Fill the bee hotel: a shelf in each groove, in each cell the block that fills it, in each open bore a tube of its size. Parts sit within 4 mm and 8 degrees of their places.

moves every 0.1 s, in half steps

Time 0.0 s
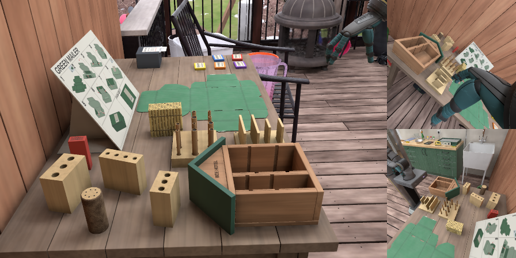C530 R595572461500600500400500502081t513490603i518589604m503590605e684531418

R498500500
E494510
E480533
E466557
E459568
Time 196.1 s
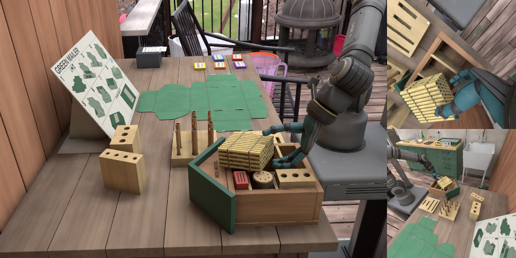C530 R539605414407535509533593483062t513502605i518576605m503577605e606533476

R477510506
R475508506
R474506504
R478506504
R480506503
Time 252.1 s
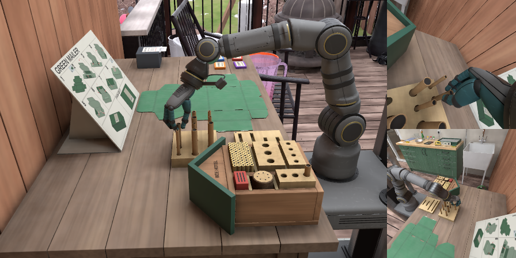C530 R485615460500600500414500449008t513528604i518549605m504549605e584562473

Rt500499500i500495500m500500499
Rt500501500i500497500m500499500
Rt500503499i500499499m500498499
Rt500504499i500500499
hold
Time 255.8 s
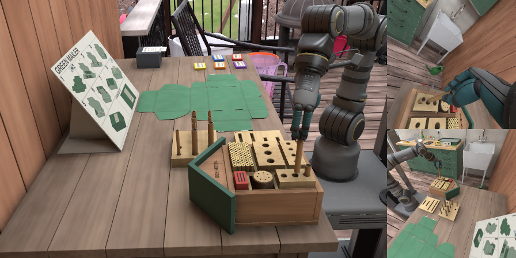C530 R549587398500600501451500413006t513528605i518547605m504547606e610560479

hold
R496504501504500499500
R496508501508500501500
R496516501
R498520500
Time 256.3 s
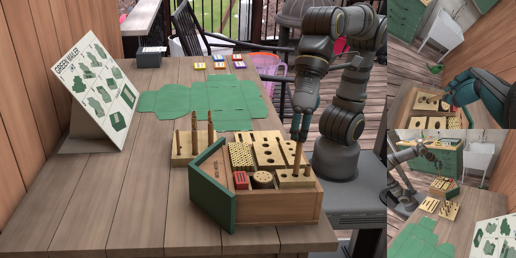C530 R549588398499600503451503413006t513528605i518547605m504547606e609560478

hold
hold
R498502502
R498500502
hold
R498504502
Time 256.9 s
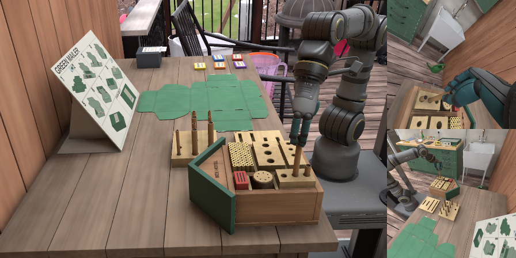C530 R549591398499600504451503413006t513528605i518547605m504547606e610560479

R498526502
R498552502
R498576500
R498582502
R498570502
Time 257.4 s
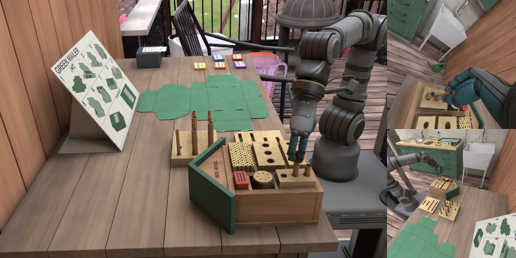C530 R549600398499600504451503413006t513528605i518547605m504547606e611560480

R498548502m500499500
R500526502t500501500m500499500
Rt500499500i500501500m500501500
Rt500498500i500502500
Rt500498500i500503500m500502500
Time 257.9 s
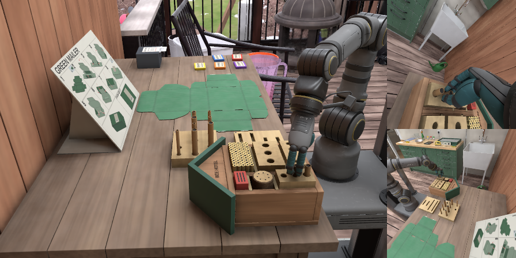C530 R549608398499600504451503413008t513527605i518547605m504548606e611560480

Rt500497500i500503500m500503500
Rt500495500i500507500m500507500
Rt500496500i500507500m500507500
Rt500498500
hold
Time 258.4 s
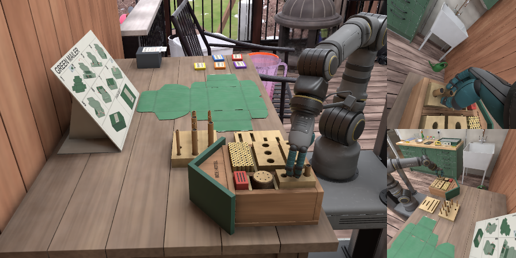C530 R549608398499600504451503413021t513522605i518555605m504556606e611560480

Rm500501499
hold
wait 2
R496478503
R493460505
R472454525500504500500
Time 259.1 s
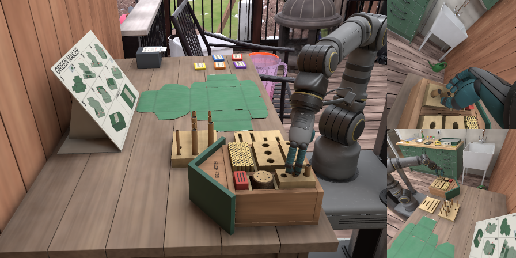C530 R549605398499600504451503413022t513522605i518556605m504557605e611560480

R447466549500510498500
R425480575500516498500
R413488589498518498500
R409494598498520500500
R409498604498520500500
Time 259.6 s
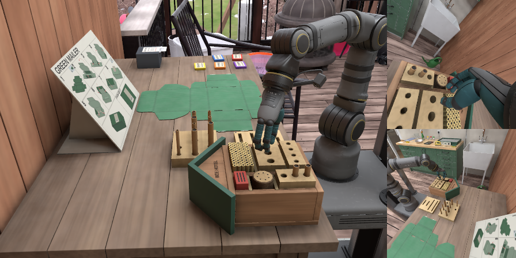C530 R534601413500600503442502419022t513522605i518556605m504557605e610560480

R412500607500522500500
R416502609500522500500
R419504610500522500500
R421506612500522502500
R425508613500522502500
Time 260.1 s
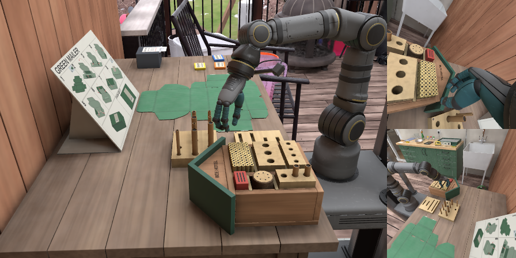C530 R518601435501600502431502428022t513522605i518556605m504557605e607559479

R430510617498522500500
R434512620498522500500
R439514621498520500500
R443516621500522502500
R448520618500520502500
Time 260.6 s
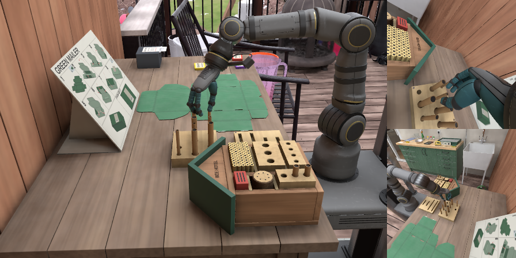C530 R502604463501600500419501441022t513522605i518556605m504557605e599559477

R459524598500518502500
R471526574500512500500
R485518543500508500500
R493508519
hold
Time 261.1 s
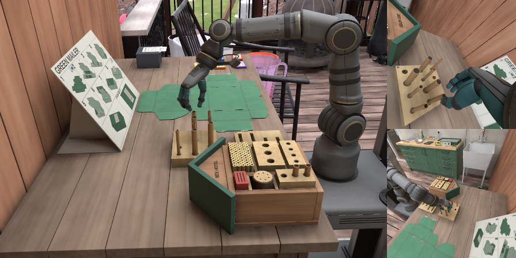C530 R496608478501600500414500449022t513522605i518556605m504557605e593560476

hold
R500514500
R500528500500500502500
R500536500
R500534500
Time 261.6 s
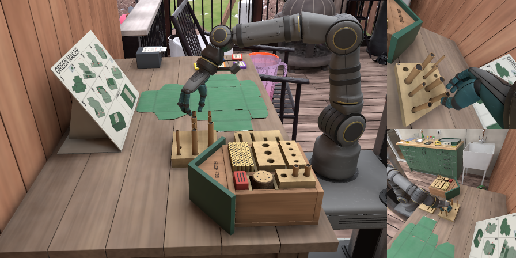C530 R496613478500600500414500449022t513522605i518556605m504557605e593560476

R500524500
hold
hold
Rt500504500i500498500m500498500
Rt500506500i500495500m500496500
Rt500506499m500496500
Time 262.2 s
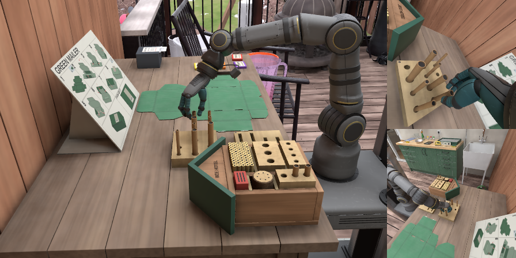C530 R496615478500600500414500449017t513525605i518554605m504555605e593560476

Rt500506500i500495500m500496500
Rt500505500i500495500m500496500
Rt500504500i500495500m500496500
Rt500505500i500495500m500495500
Rt500500499i500494500m500501500
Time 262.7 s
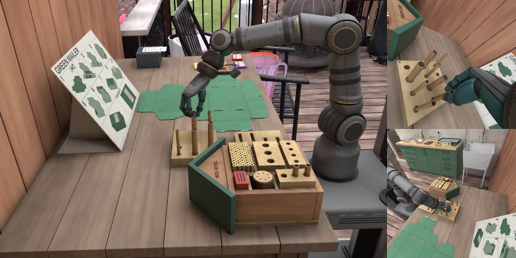C530 R496615478500600500414500449006t513530605i518548606m503550605e593560476

Rt500503498i499498499m500500499
Rt500504499m500499499
Rt500504499i500501499
hold
hold
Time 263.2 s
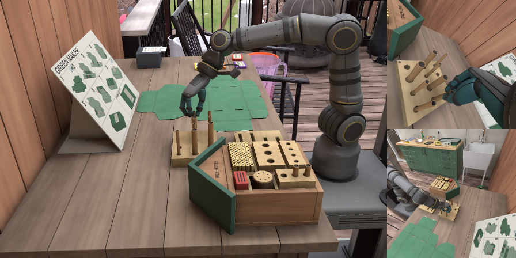C530 R496615478500600500414500449005t513531604i518547605m503551605e593560476

hold
hold
hold
R498470502
R498436502
R498400500
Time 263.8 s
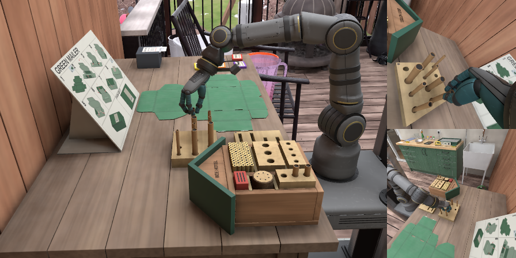C530 R496610478500600500414500449005t513532604i518547605m503551605e593560476

R501384496
R513384480500496500500
R527396457500492500500
R543418430500486500500
R554438408500482498500
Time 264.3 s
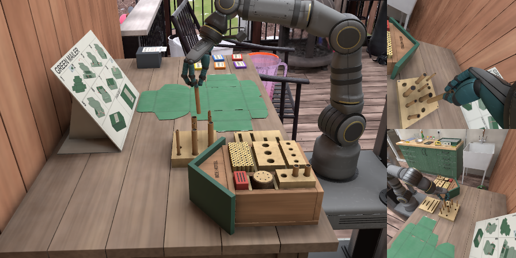C530 R500587471499600500416500446005t513532604i518547605m503551605e595559476

R562456397500480498500
R565470390500478500500
R569480388500478500500
R569486388500478500500
R569492388500478498500
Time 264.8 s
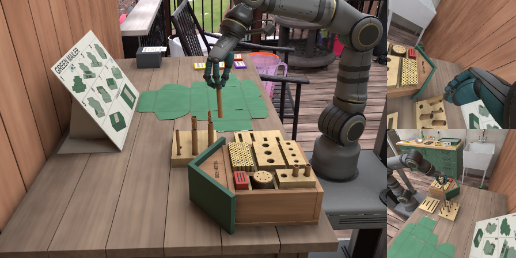C530 R514580447499600501426500433005t513532604i518547605m503551605e605559478

R569498388500478498500
R569502386500478498500
R567506386500478500500
R567508388498478500500
R567512388498478500500
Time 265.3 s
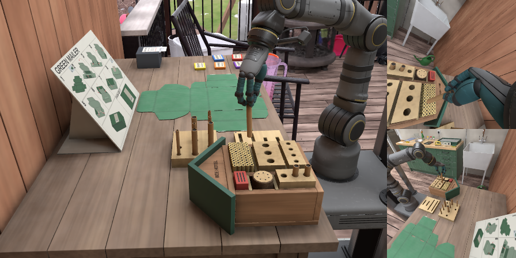C530 R529581422499600501438501422005t513532604i518547605m503551605e609559479

R567516390498478500500
R564522392500478498500
R553526412500482498500
R538526437500488498500
R521518466
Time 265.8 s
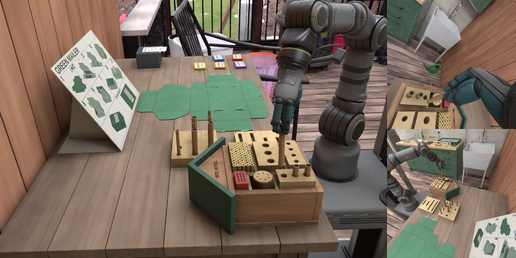C530 R542586400500600501450501414005t513532604i518547605m503551605e607559476

hold
R502502498498498500500
hold
R498500502
hold
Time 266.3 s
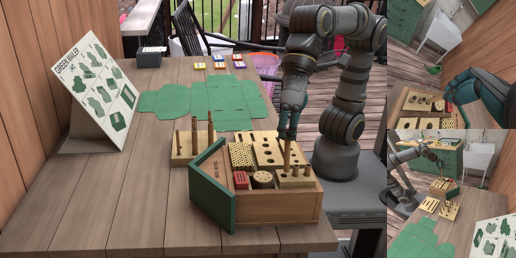C530 R544587398500600500451500413005t513532604i518547605m503551605e607559476

R500498502499500506500
R503498504498500511500
R505504505496500513500
R503514506e513502520
R501520504497500505500
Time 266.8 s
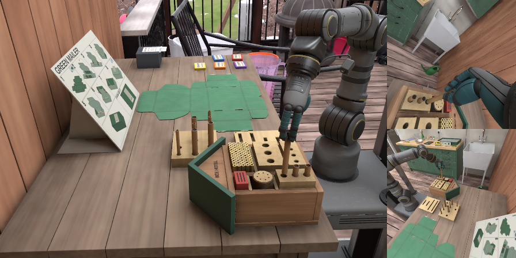C530 R544588399493600499451496413005t513532604i518547605m503551605e610560479

R498518502
R498512500
hold
hold
hold
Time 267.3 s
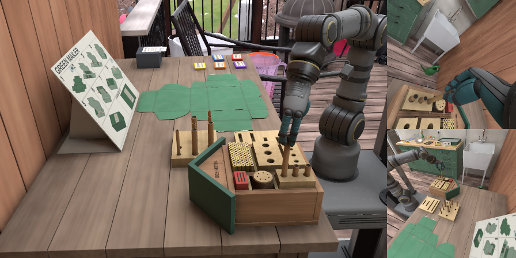C530 R544590398493600498451495413005t513532604i518547605m503551605e610560480

R498526502
R498554502
R498578502
R500584502
R500570502
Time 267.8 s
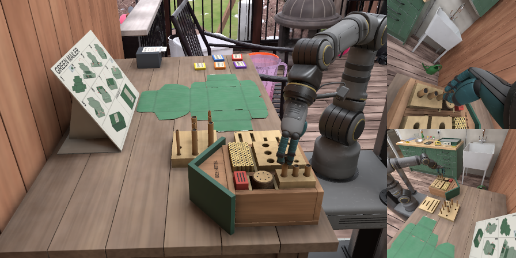C530 R544604399493600498451495413005t513532604i518547605m503551605e611560481

R500550502502500500500t500501500
R498526502m500499500
Rt500499500i500501500m500501500
Rt500499500i500502500m500502500
Rt500498500i500503500m500502500
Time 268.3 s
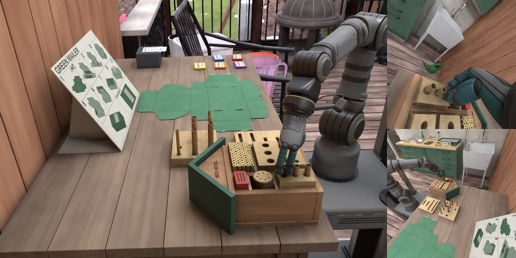C530 R544609399493600499451496413007t513530605i518548605m503552606e611560481

Rt500497500i500503500m500503500
Rt500494500i500507500m500505500
Rt500493500
Rt500495500m500501500
hold
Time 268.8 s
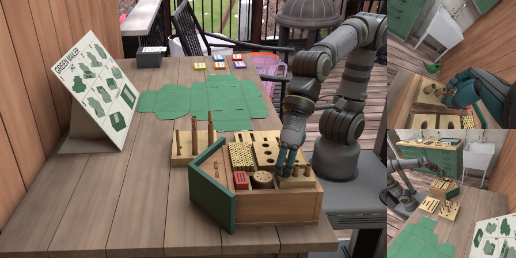C530 R544609399493600499451496413020t513523605i518555605m503556606e611560481

hold
hold
R498476502
R495456507500502500500t500501500m500499500
R484448529498506500500i499499500
R470456555500512498500
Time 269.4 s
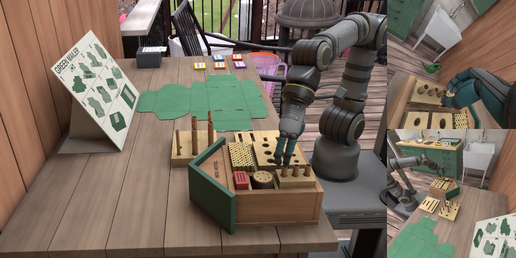C530 R543603400493600499450495413019t513523605i518555605m503555606e612560481

R455470584500518498500i500499500
R446482602499522496500
R439492613499524496500
R438498615501524496500
R438504615502524498500
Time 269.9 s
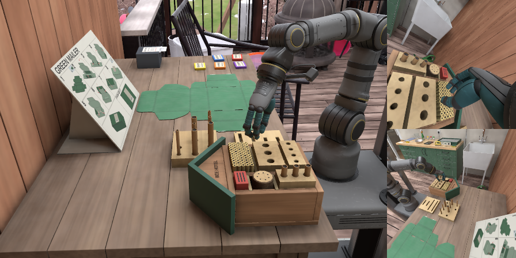C530 R531599424495600499436496423019t513524605i518555605m503555605e615561484

R437508613502524498500
R439510613501526496500
R437512613499526496500
R437514613499526496500
R439518613500524498500
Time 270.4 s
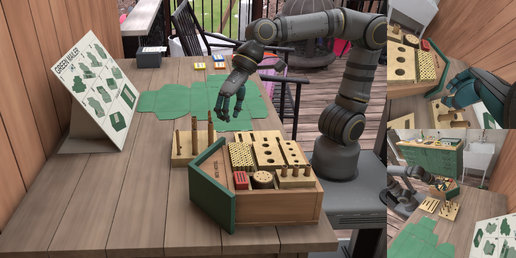C530 R519601446498600499424498436019t513524605i518555605m503555605e614561484

R439522613502524498500
R442526607500522498500
R453530587500520498500
R466528562500514498500
R481520535
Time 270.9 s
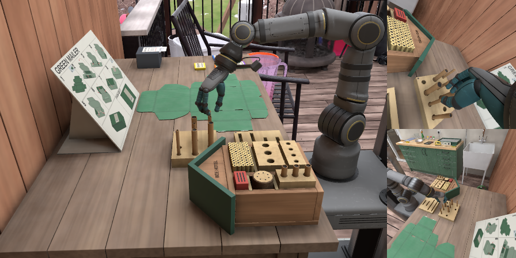C530 R508607468500600499414499449019t513524605i518555605m503555605e607559481

hold
hold
hold
hold
R500514500502500500500
R500528500
